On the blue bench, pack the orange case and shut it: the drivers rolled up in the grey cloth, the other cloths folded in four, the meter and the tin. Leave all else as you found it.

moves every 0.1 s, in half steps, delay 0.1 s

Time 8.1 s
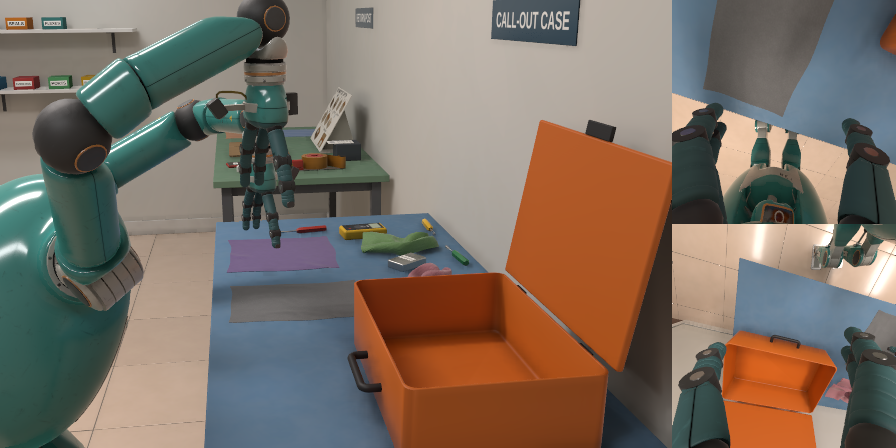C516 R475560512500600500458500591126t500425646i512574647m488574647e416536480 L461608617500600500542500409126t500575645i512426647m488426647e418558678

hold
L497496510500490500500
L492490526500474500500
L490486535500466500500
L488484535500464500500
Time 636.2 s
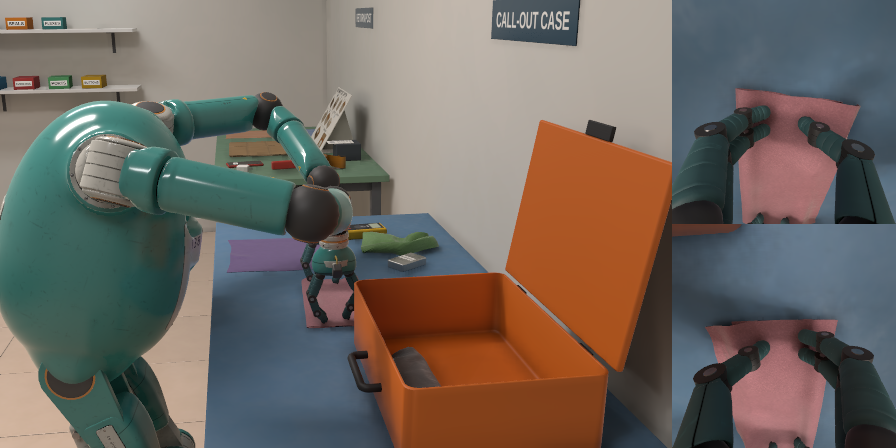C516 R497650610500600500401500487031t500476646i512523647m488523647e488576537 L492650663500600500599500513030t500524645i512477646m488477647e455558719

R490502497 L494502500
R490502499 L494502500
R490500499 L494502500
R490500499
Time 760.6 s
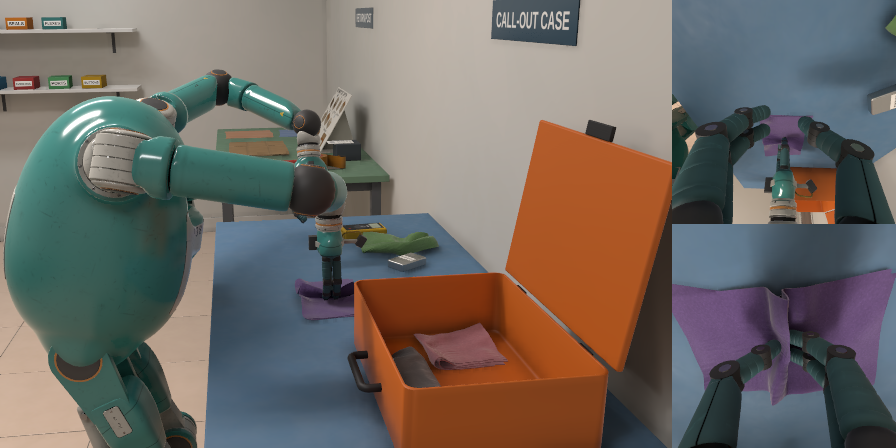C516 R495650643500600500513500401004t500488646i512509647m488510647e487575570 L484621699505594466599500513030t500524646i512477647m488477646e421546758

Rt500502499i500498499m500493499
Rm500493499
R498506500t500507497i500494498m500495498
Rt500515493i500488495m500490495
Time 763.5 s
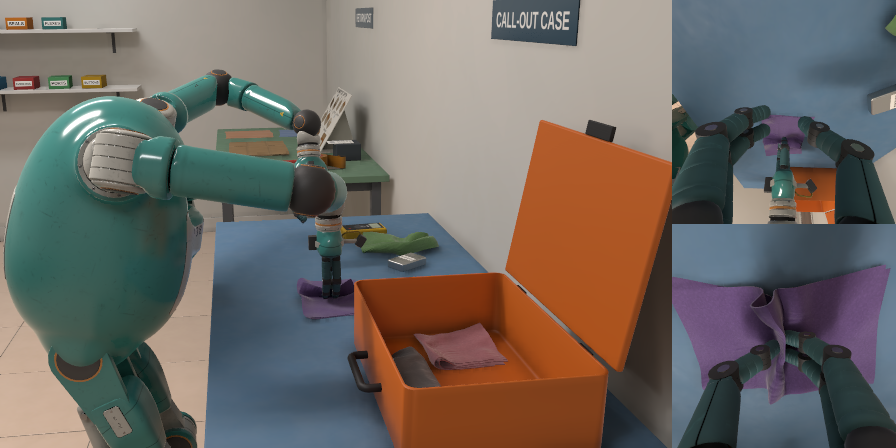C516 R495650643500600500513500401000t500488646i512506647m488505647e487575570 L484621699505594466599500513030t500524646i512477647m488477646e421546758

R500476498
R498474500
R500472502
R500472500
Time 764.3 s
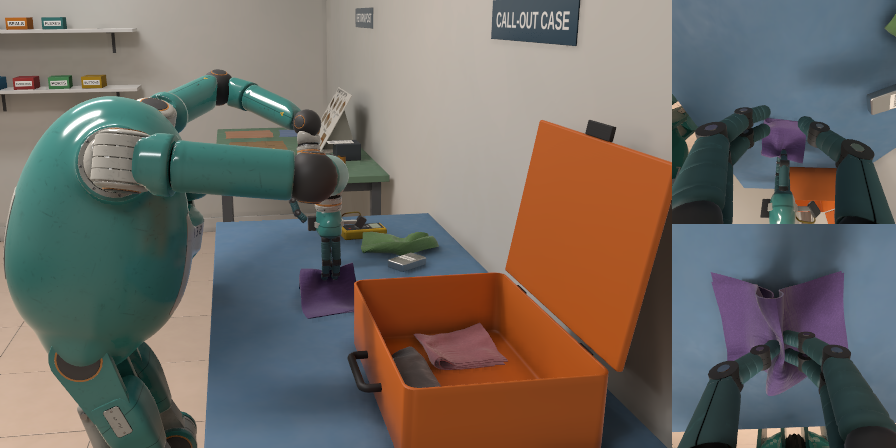C516 R495639643500600500513500401000t500488646i512505647m488505647e488568569 L484621699505594466599499513030t500524646i512477647m488477646e421546758

R500486500
R500496500
hold
hold
R500484500
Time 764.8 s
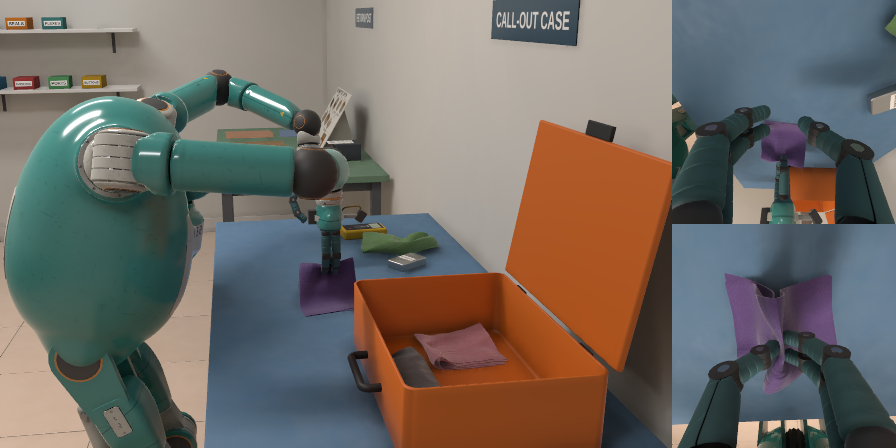C516 R494636643499600500513500401000t500488646i512505647m488505647e488567569 L484621699505594466599500513030t500524646i512477647m488477646e421546758

R500468500
R500462500
R498462500
R500462502
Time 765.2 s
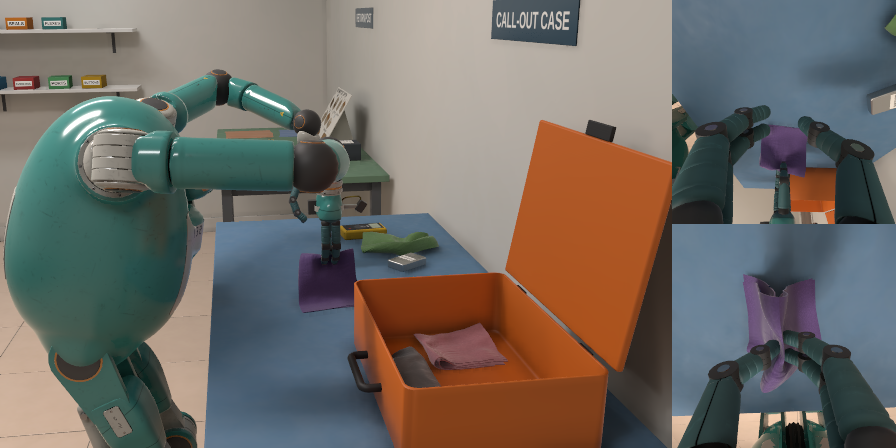C516 R495629643499600500513500401000t500488646i512505647m488505646e488564568 L484621699505594466599500513030t500524646i512477647m488477646e421546758

R500462502500500498500
R500462500
R500460498
R502454494
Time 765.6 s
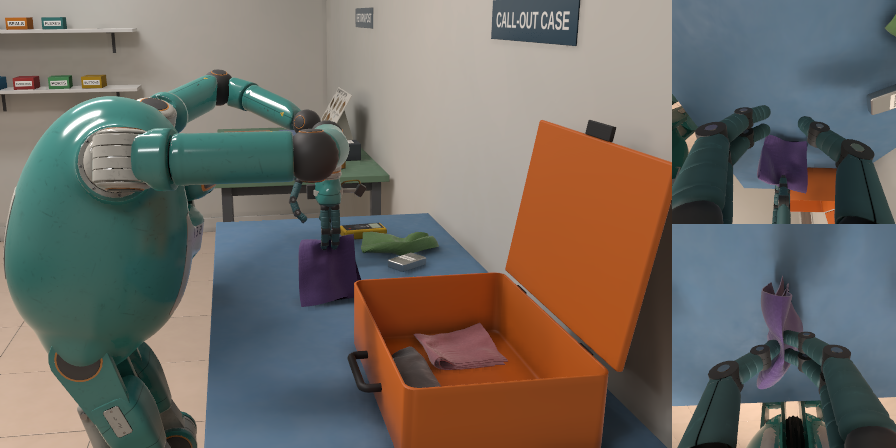C516 R495621643501600500513500401000t500488646i512505647m488505646e488559568 L484621699505594466599500513030t500524646i512477647m488477646e421546758

R504448492
R503444490
R503448488
R502468494
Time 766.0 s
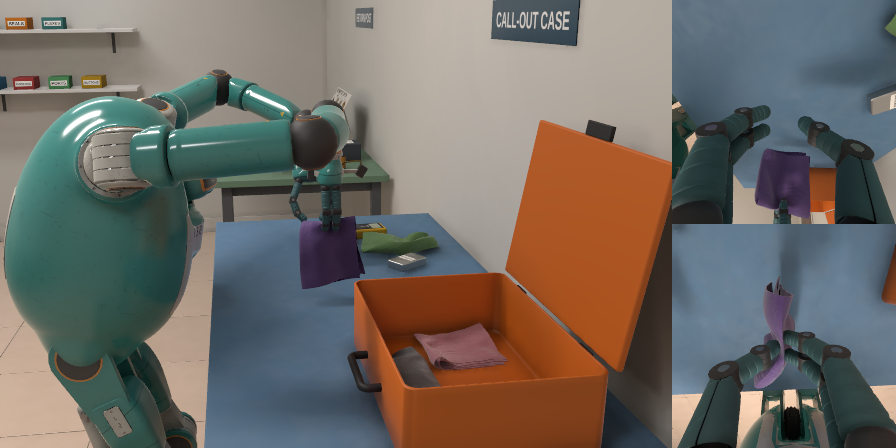C516 R495609641501600500513500401000t500488646i512505647m488505646e488553566 L484621699505594466599500513030t500524646i512477647m488477646e421546758

hold
R500500500
hold
hold
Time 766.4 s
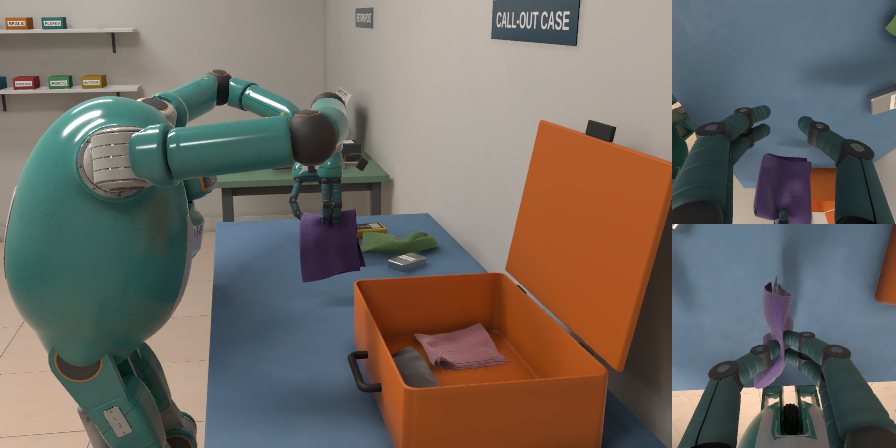C516 R496607641500600500513500401000t500488646i512505647m488505646e488551566 L484621699505594466599500513030t500524646i512477647m488477646e421546758

hold
hold
hold
hold
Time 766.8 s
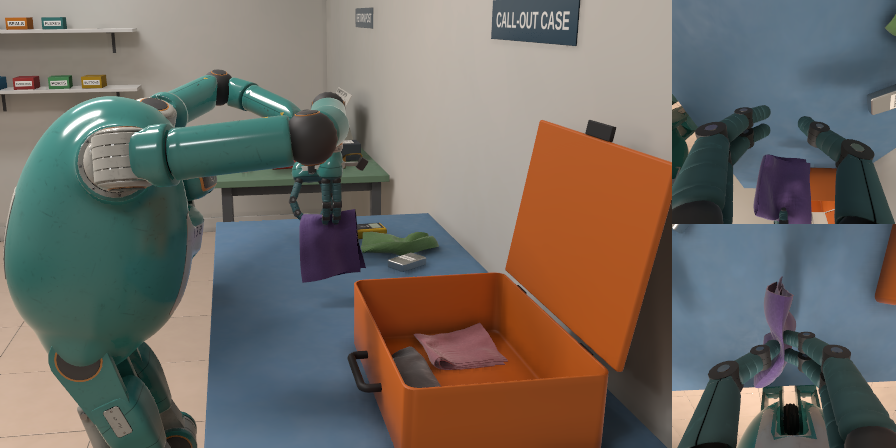C516 R495607641500600500513500401000t500488646i512505647m488505646e488551566 L484621699505594466599500513030t500524646i512477647m488477646e421546758

hold
hold
hold
hold
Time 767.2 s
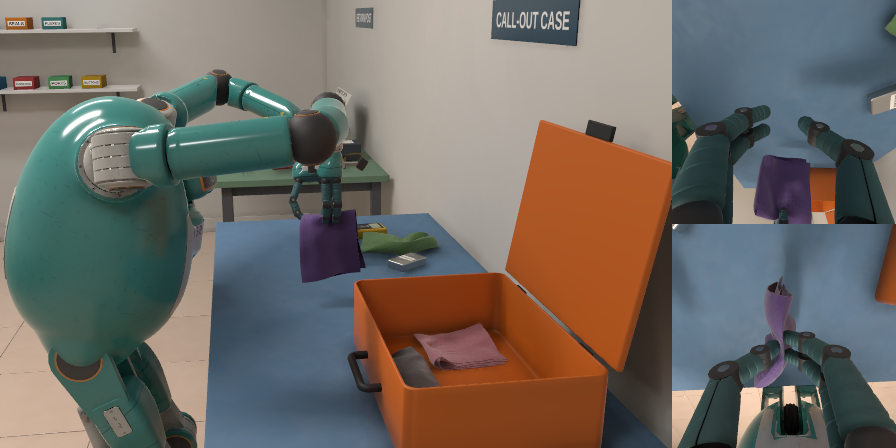C516 R495607641500600500513500401000t500488646i512505647m488505646e488551566 L484621699505594466599500513030t500524646i512477647m488477646e421546758

hold
hold
hold
hold
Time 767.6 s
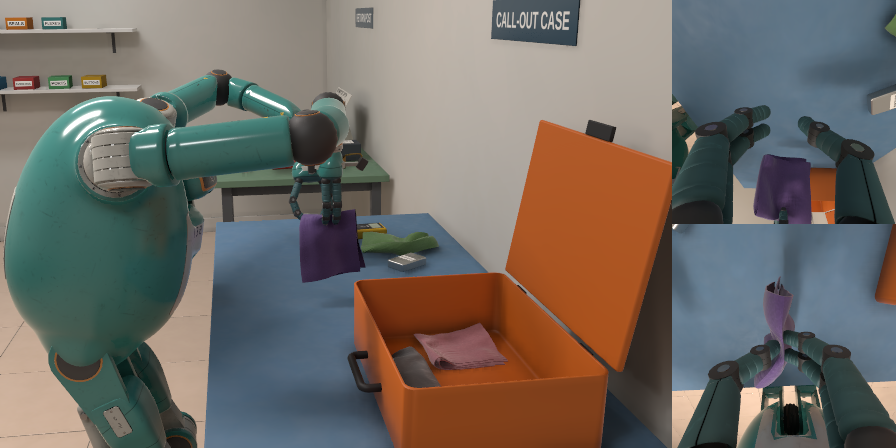C516 R495607641500600500513500401000t500488646i512505647m488505646e488551566 L484621699505594466599500513030t500524646i512477647m488477646e421546758

hold
hold
hold
hold
hold
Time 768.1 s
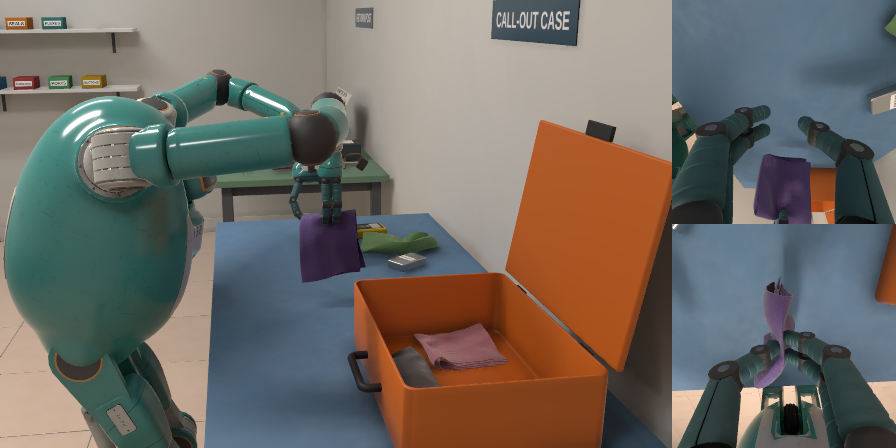C516 R495607641500600500513500401000t500488646i512505647m488505646e488551566 L484621699505594466599500513030t500524646i512477647m488477646e421546758

hold
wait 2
B500498500
B500494500
B500488500
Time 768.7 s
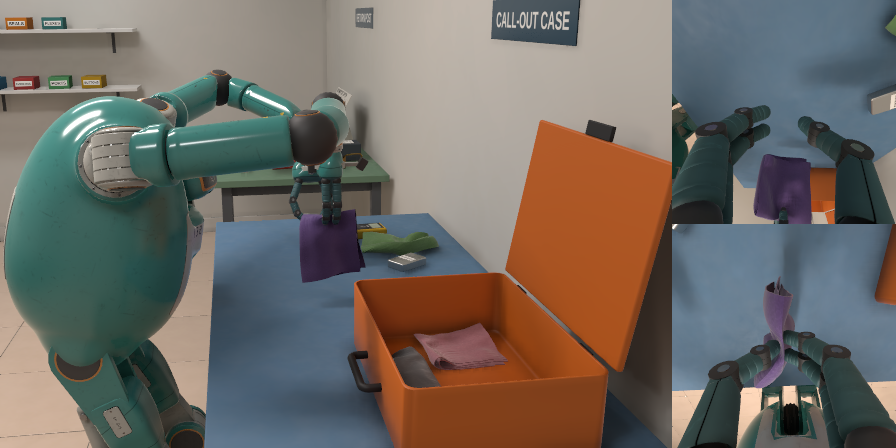C516 R496607640500600500513500401000t500488646i512505647m488505646e488551566 L484621698505594466599500513030t500524646i512477647m488477646e421546758

B500481500
B500475500
B500471500
B501469500
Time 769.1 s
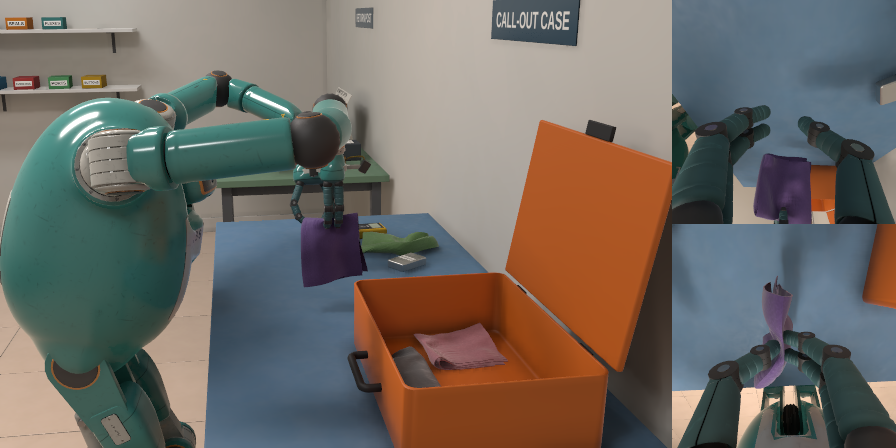C516 R497607631500600500513500401000t500488646i512505647m488505646e489551558 L486621689505594466599500513030t500524646i512477647m488477646e422546750

B501467500
B500466500
B500466500
B500468500
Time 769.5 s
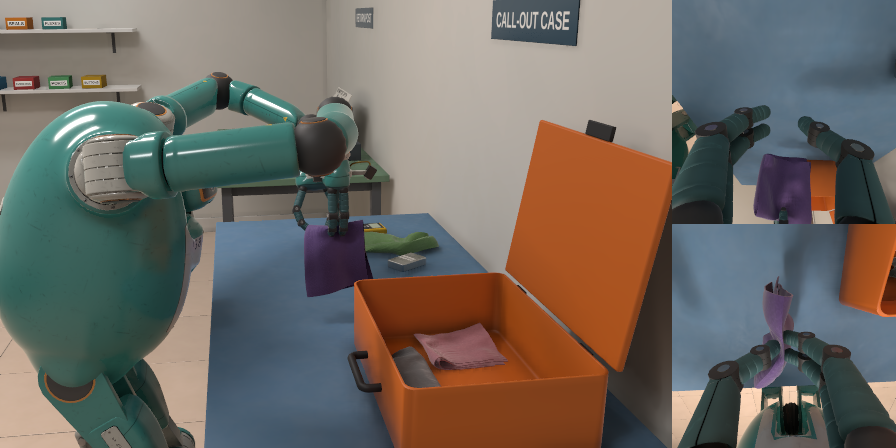C516 R499607617500600500513500401000t500488646i512505647m488505646e491551544 L488621675505594466599500513030t500524646i512477647m488477646e424546736

B500471500
B500475500
B501479500
B501485500
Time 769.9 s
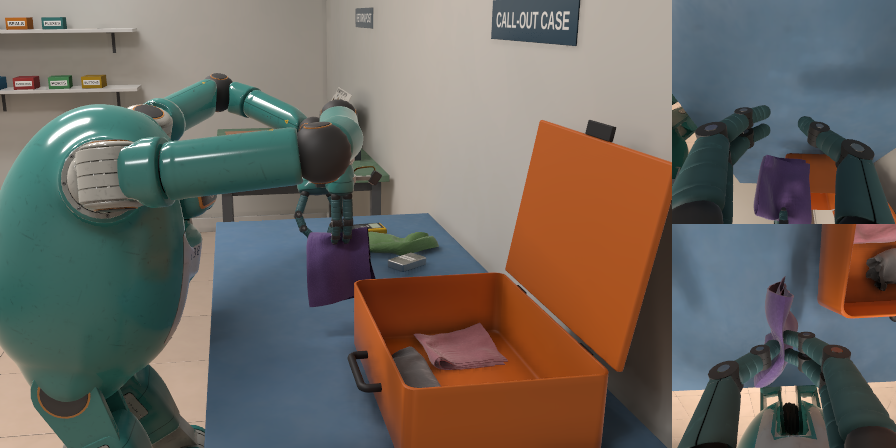C516 R501607604500600500513500401000t500488646i512505647m488505646e493551531 L489621662505594466599500513030t500524646i512477647m488477646e426546723

B500491500
hold
hold
hold
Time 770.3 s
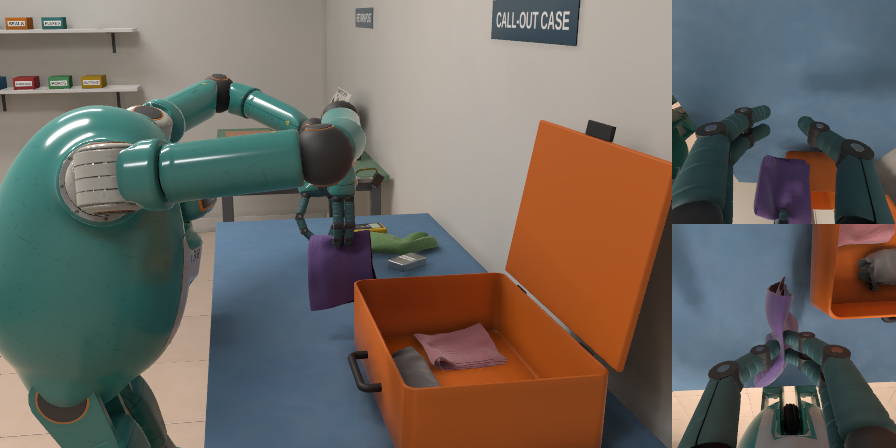C516 R501607601500600500513500401000t500488646i512505647m488505646e494551526 L490621659505594466599500513030t500524646i512477647m488477646e426546718

hold
hold
hold
hold
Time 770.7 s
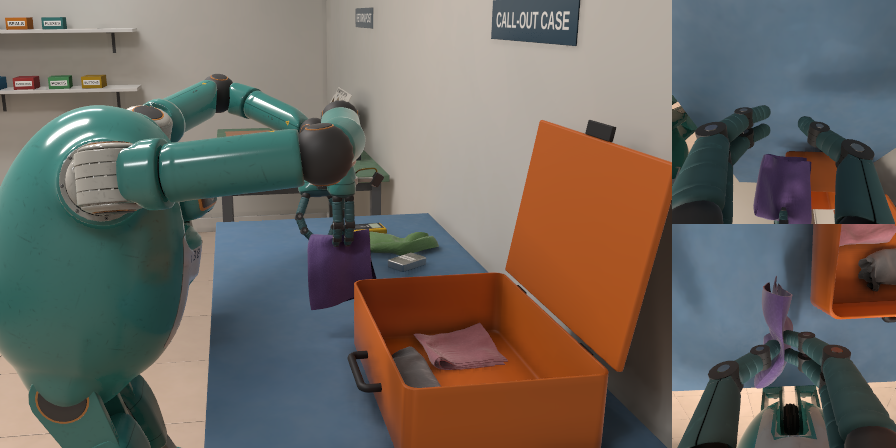C516 R501607601500600500513500401000t500488646i512505647m488505646e493551526 L490621659505594466599500513030t500524646i512477647m488477646e426546718

hold
hold
hold
hold
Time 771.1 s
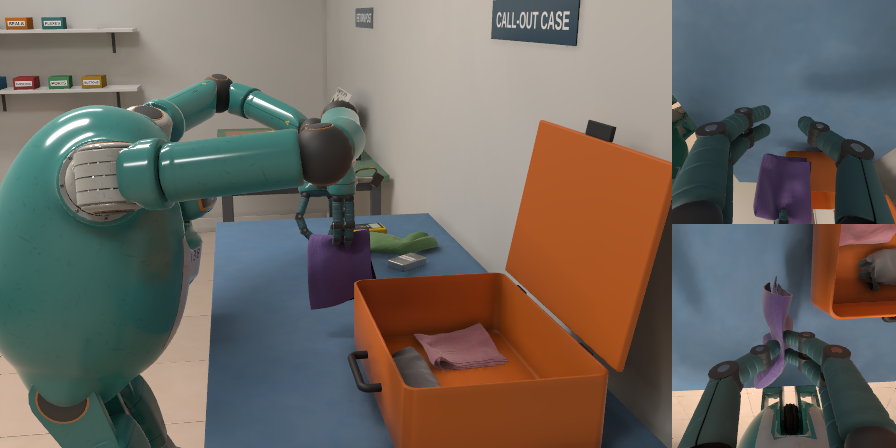C516 R501607601500600500513500401000t500488646i512505647m488505646e493551526 L490621659505594466599500513030t500524646i512477647m488477646e426546718

hold
hold
hold
hold
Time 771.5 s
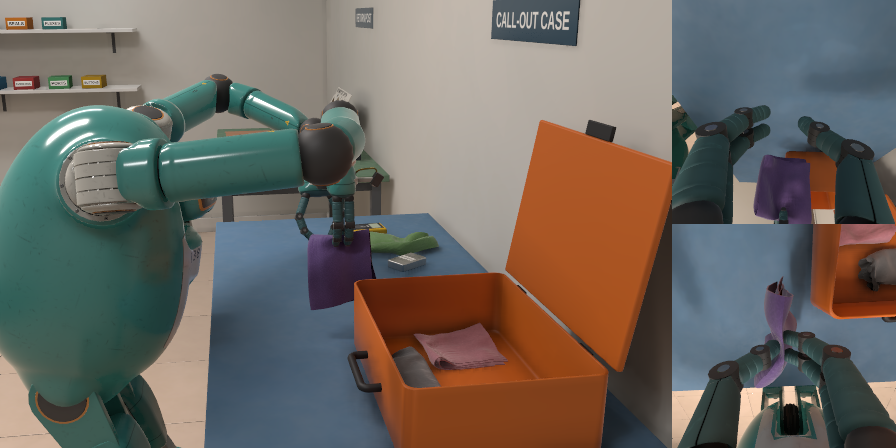C516 R501607601500600500513500401000t500488646i512505647m488505646e493551526 L490621659505594466599500513030t500524646i512477647m488477646e426546718

hold
hold
hold
hold
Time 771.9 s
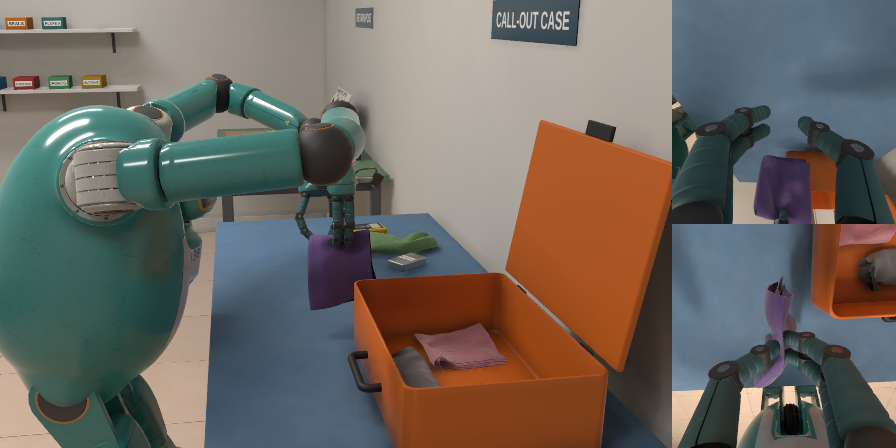C516 R501607601500600500513500401000t500488646i512505647m488505646e493551526 L490621659505594466599500513030t500524646i512477647m488477646e426546718

hold
hold
hold
hold
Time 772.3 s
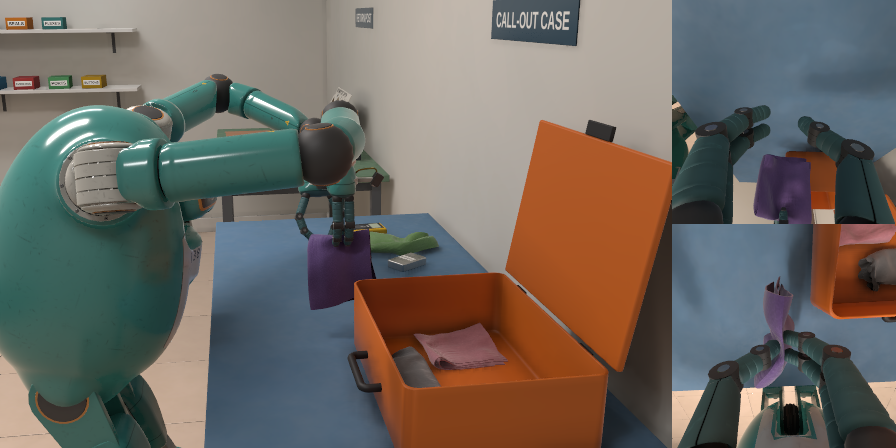C516 R501607601500600500513500401000t500488646i512505647m488505646e493551526 L490621659505594466599500513030t500524646i512477647m488477646e426546718

hold
hold
hold
hold
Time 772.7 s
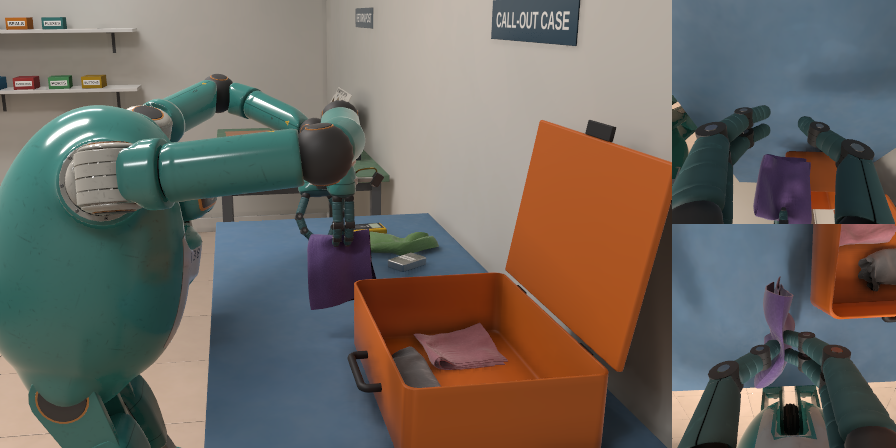C516 R501607601500600500513500401000t500488646i512505647m488505646e493551526 L490621659505594466599500513030t500524646i512477647m488477646e426546718

hold
hold
hold
hold
hold
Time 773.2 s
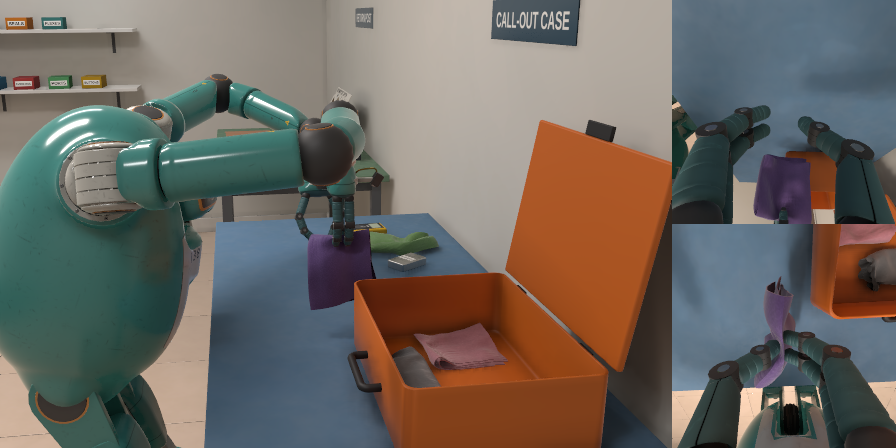C516 R501607601500600500513500401000t500488646i512505647m488505646e493551526 L490621659505594466599500513030t500524646i512477647m488477646e426546718

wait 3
R500498500500502500500
R504486498500512500500
R510472497500522500500
R512464497500526500500
R512464497500528500500
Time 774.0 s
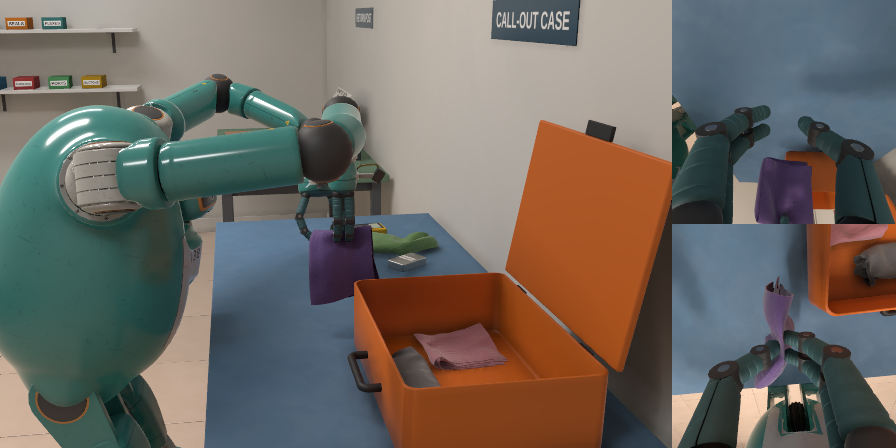C516 R502604601500600500505500400000t500488646i512505647m488505646e493549526 L490621659505594466599500513030t500524646i512477647m488477646e426546718

R512466497500528500500
R512468497500526500500
R510466497500526500500
R512464499500528500500
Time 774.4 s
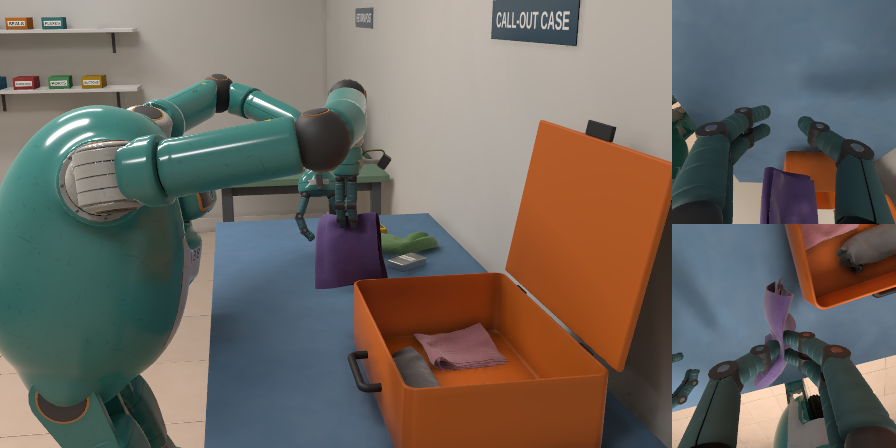C516 R505596600500600500484500401000t500488646i512505647m488505647e493545526 L490621659505594466599500513030t500524646i512477647m488477646e426546718

R512466499500528500500
R512468495500528500500
R517478483500528498500
R524488473500530496500
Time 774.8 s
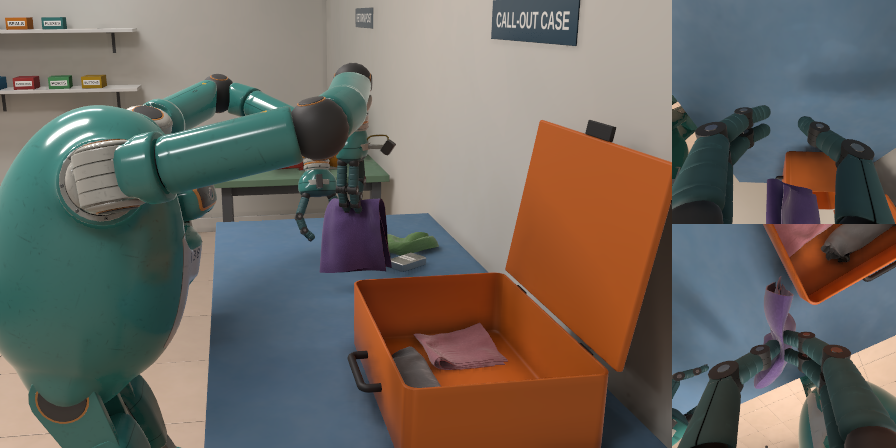C516 R507588599500600500463500407000t500488646i512505647m488505647e492540527 L490621659505594466599500513030t500524646i512477647m488477646e426546718

R526494467498532496500
R526494467498532496500
R526494469500530496500
R526494469500530496500
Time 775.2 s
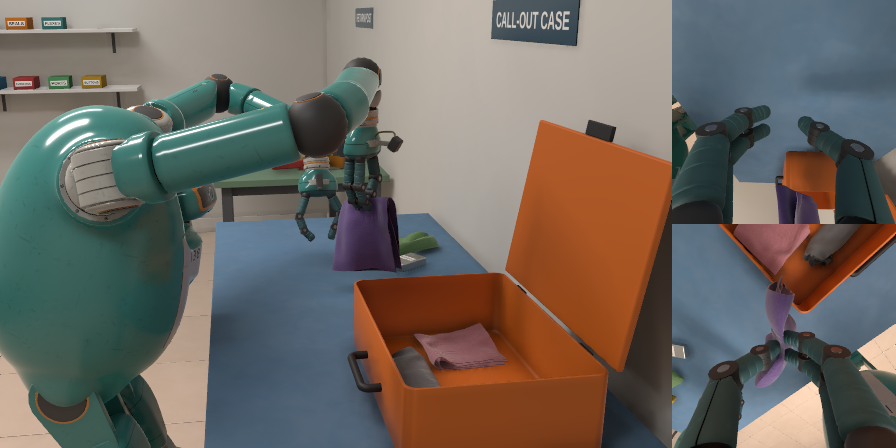C516 R513586593503600499442501418000t500488646i512505647m488505647e491539522 L490621659505594466599500513030t500524646i512477647m488477646e426546718

R528496468498532496500
R528496468498532496500
R526494467498530496500
R526494467498530494500
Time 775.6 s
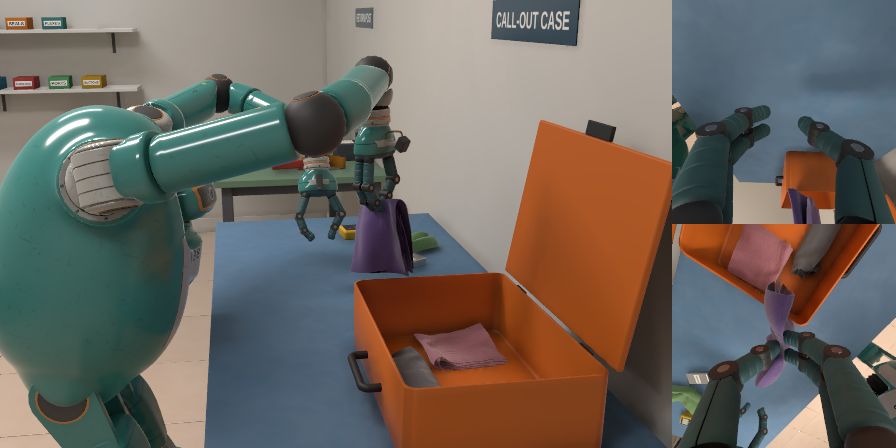C516 R519585586505600498425502434000t500488646i512505647m488505647e491538517 L490621659505594466599500513030t500524646i512477647m488477646e426546718

R526494467498532494500
R526494469500532496500
R526494469500530496500
R526494467498530496500
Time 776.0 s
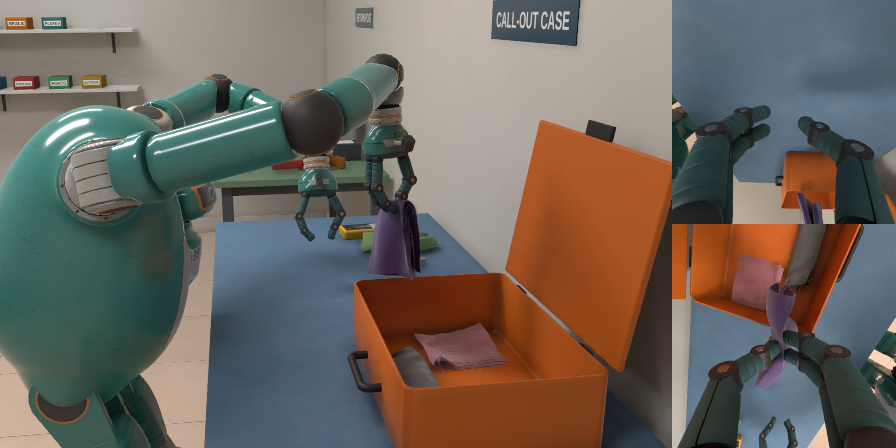C516 R525584579508600495411505454000t500488646i512505647m488505647e490537514 L490621659505594466599500513030t500524646i512477647m488477646e426546718

R526494467498532496500
R526494469498532496500
R526500466498532494500
R526504464498532492500
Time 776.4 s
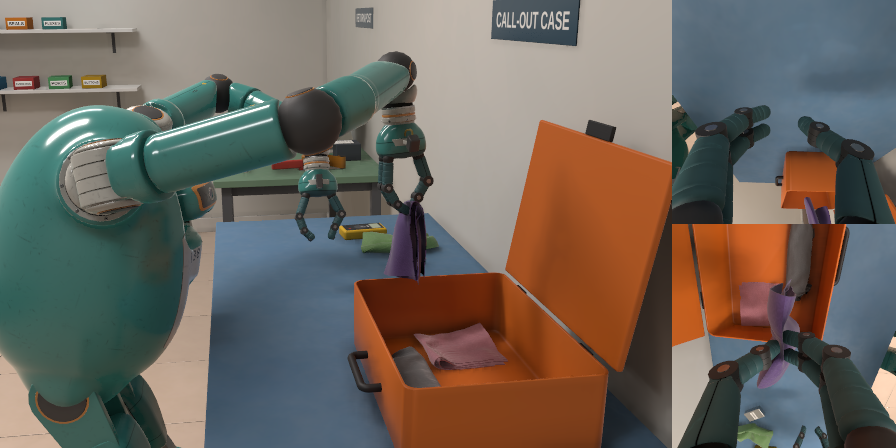C516 R531583572509599492403507477000t500488646i512505647m488505647e489536511 L490621659505594466599500513030t500524646i512477647m488477646e426546718

R526508462498532492500
R526508462498532492500
R526508462498532494500
R526506462496532494500
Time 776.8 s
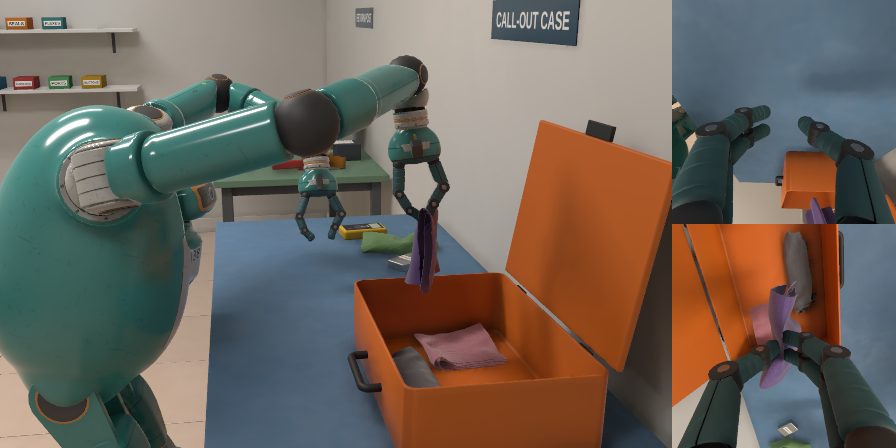C516 R537584563513599488401513501000t500488646i512505646m488505647e488536508 L490621659505594466599500513030t500524646i512477647m488477646e426546718

R526506462496532492500
R524506463498532492500
R524508461498532492500
R526508462496532494500
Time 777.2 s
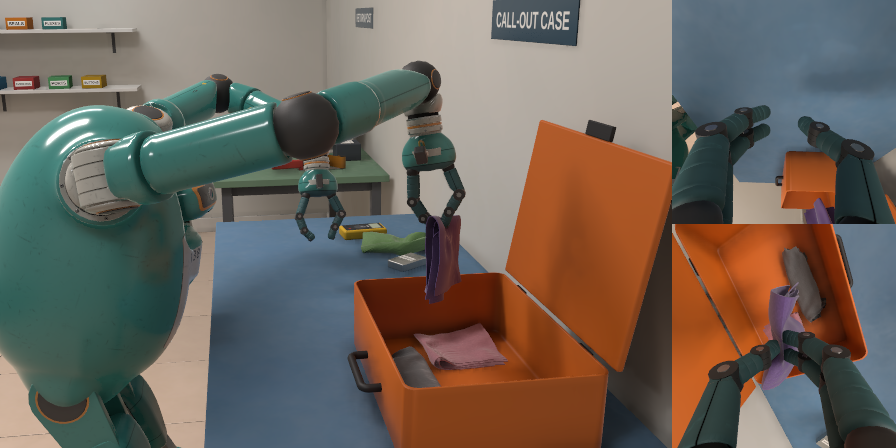C516 R543586555515598483405518525000t500488646i512505646m488505647e488537506 L490621659505594466599500513030t500524646i512477647m488477646e426546718

R526508462496532494500
R526506464498532492500
R526506462498532492500
R526506462496532492500
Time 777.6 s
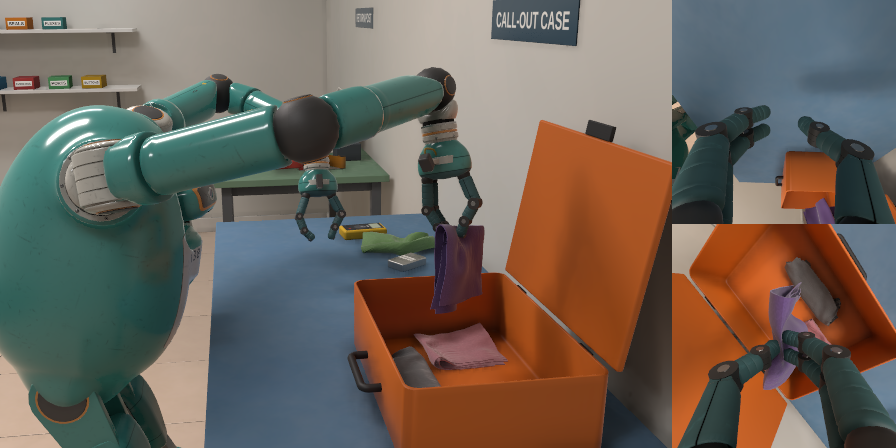C516 R549587546515596478415524547000t500488646i512505646m488505647e488538505 L490621659505594466599500513030t500524646i512477647m488477646e426546718

R526508462496532492500
R526508464498532492500
R522518465498530492500
R518528469499528490500
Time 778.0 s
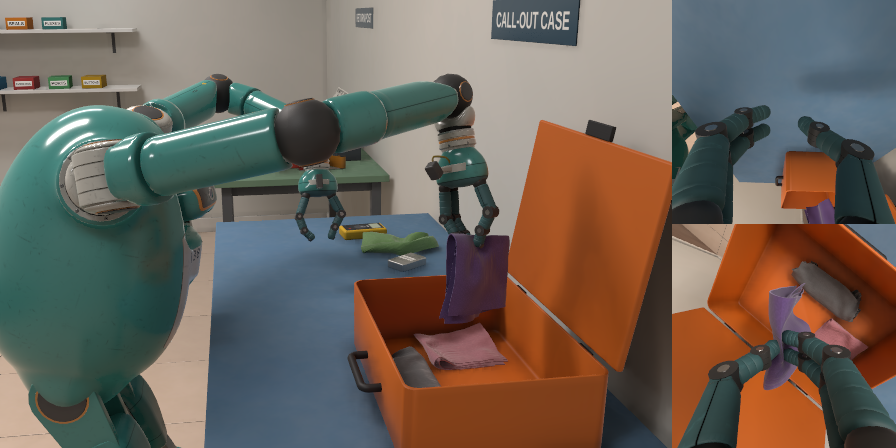C516 R555589537514595473431529566000t500488646i512505646m488505646e488539505 L490621659505594466599500513030t500524646i512477647m488477646e426546718

R516532469497526490500
R516530469497526490500
R516532469499528488500
R516534469499528488500
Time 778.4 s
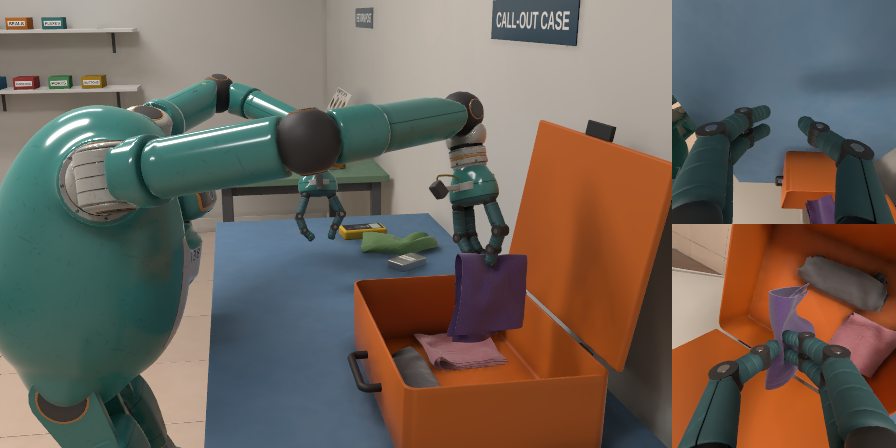C516 R558595530515594468448535578000t500488646i512505646m488505646e489543504 L490621659505594466599500513030t500524646i512477647m488477646e426546718

R516532469499526490500
R516532469499526490500
R516532469499528488500
R516530469499528488500
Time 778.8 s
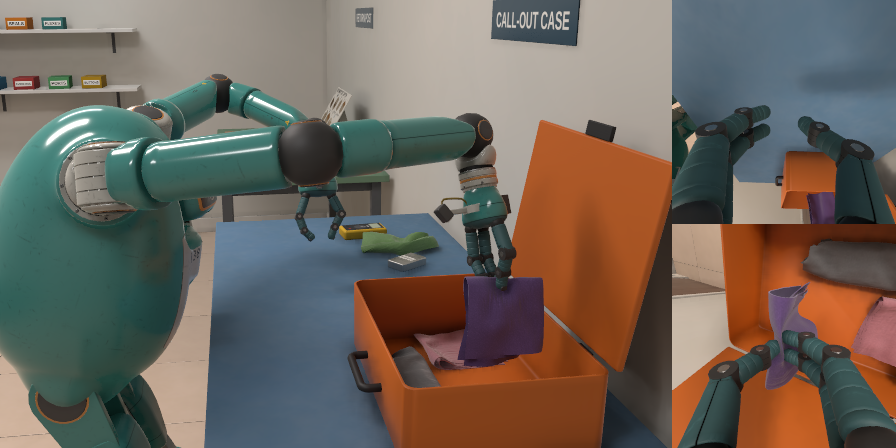C516 R562603523515592464468539587000t500488646i512505646m488505646e489547504 L490621659505594466599500513030t500524646i512477647m488477646e426546718

R516532469499528490500
R516530471499524490500
R509518481498514494500
R502506494
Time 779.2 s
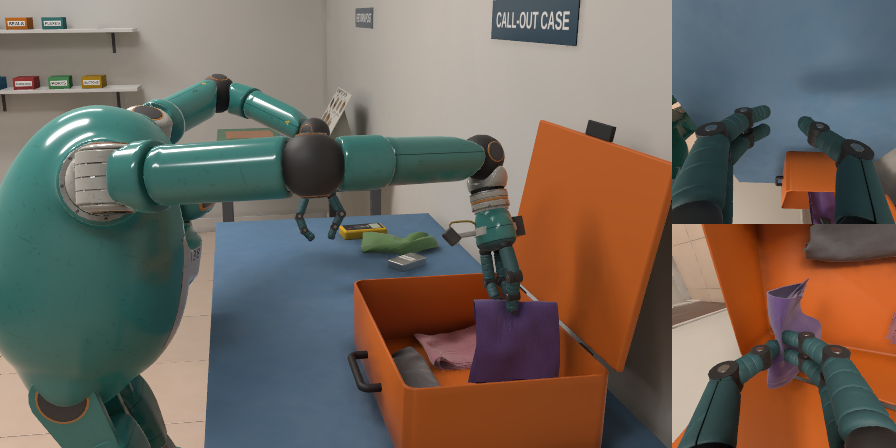C516 R565610516515590460490541590000t500488646i512505646m488505647e490551504 L490621659505594466599500513030t500524646i512477647m488477646e426546718

hold
hold
hold
hold
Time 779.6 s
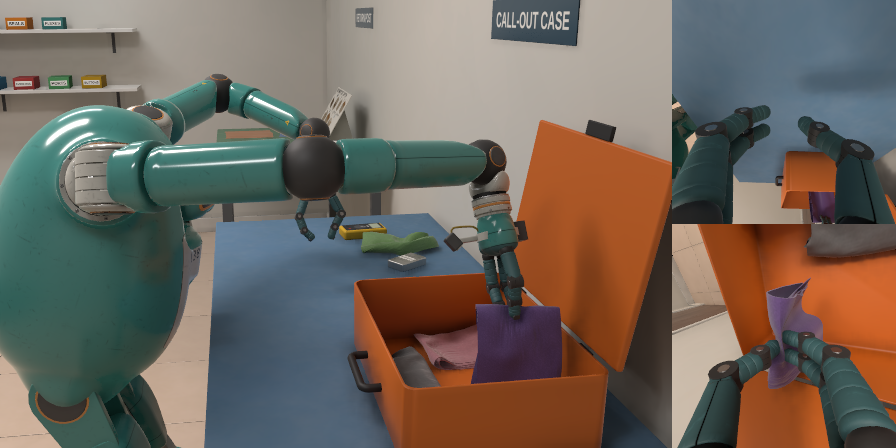C516 R566610515515590460492542590000t500488646i512505646m488505647e490551505 L490621659505594466599500513030t500524646i512477647m488477646e426546718

hold
hold
hold
R500500500500502500500
